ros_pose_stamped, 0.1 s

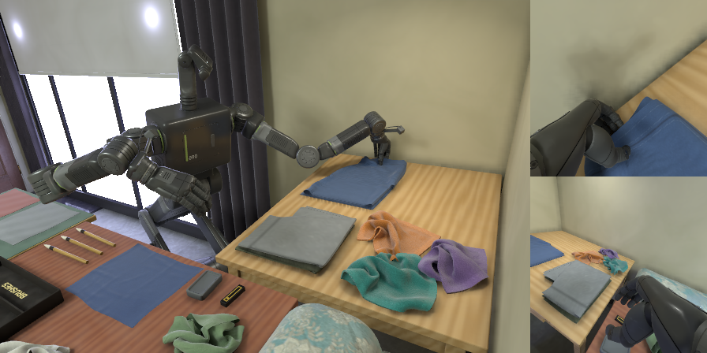R 531 -264 992, -7 42 -90, 88 44 14, 45, tips 15 17 124, 21 77 125, 4 77 125, -13 77 122, -28 79 109. L 442 706 797, 2 -4 -100, 27 -96 5, 33, tips 14 -21 125, 21 -69 126, 4 -69 125, -13 -70 122, -27 -72 109. Base. Camera 1296 -636 1413, -72 57 -40, 64 77 -7
right_pose: {position: {x: 0.5313, y: -0.2638, z: 0.9916}, orientation: {x: -0.500, y: -0.838, z: -0.169, w: 0.140}}
right_gripper: {position: 0.0451}
right_thumb: {thumb_x: 0.0147, thumb_y: 0.0169, thumb_z: 0.1242}
right_index: {index_x: 0.0211, index_y: 0.0769, index_z: 0.1255}
right_middle: {middle_x: 0.0040, middle_y: 0.0770, middle_z: 0.1252}
right_ring: {ring_x: -0.0127, ring_y: 0.0774, ring_z: 0.1216}
right_little: {little_x: -0.0280, little_y: 0.0788, little_z: 0.1090}
left_pose: {position: {x: 0.4423, y: 0.7060, z: 0.7970}, orientation: {x: 0.990, y: 0.138, z: 0.006, w: 0.022}}
left_gripper: {position: 0.0332}
left_thumb: {thumb_x: 0.0144, thumb_y: -0.0213, thumb_z: 0.1250}
left_index: {index_x: 0.0208, index_y: -0.0695, index_z: 0.1256}
left_middle: {middle_x: 0.0042, middle_y: -0.0694, middle_z: 0.1253}
left_ring: {ring_x: -0.0125, ring_y: -0.0698, ring_z: 0.1218}
left_little: {little_x: -0.0273, little_y: -0.0722, little_z: 0.1093}
base: {forward: 0.0000, left: 0.0000, turn_left: 0.000}

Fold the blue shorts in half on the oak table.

right_pose: {position: {x: 0.5317, y: -0.2637, z: 0.9915}, orientation: {x: -0.500, y: -0.838, z: -0.168, w: 0.140}}
right_gripper: {position: 0.0452}
right_thumb: {thumb_x: 0.0149, thumb_y: 0.0174, thumb_z: 0.1242}
right_index: {index_x: 0.0211, index_y: 0.0763, index_z: 0.1255}
right_middle: {middle_x: 0.0040, middle_y: 0.0764, middle_z: 0.1252}
right_ring: {ring_x: -0.0127, ring_y: 0.0771, ring_z: 0.1216}
right_little: {little_x: -0.0279, little_y: 0.0787, little_z: 0.1090}
left_pose: {position: {x: 0.4432, y: 0.7032, z: 0.7914}, orientation: {x: 0.990, y: 0.137, z: 0.003, w: 0.021}}
left_gripper: {position: 0.0207}
left_thumb: {thumb_x: 0.0154, thumb_y: -0.0333, thumb_z: 0.1220}
left_index: {index_x: 0.0209, index_y: -0.0625, index_z: 0.1236}
left_middle: {middle_x: 0.0042, middle_y: -0.0664, middle_z: 0.1243}
left_ring: {ring_x: -0.0125, ring_y: -0.0628, ring_z: 0.1218}
left_little: {little_x: -0.0273, little_y: -0.0652, little_z: 0.1093}
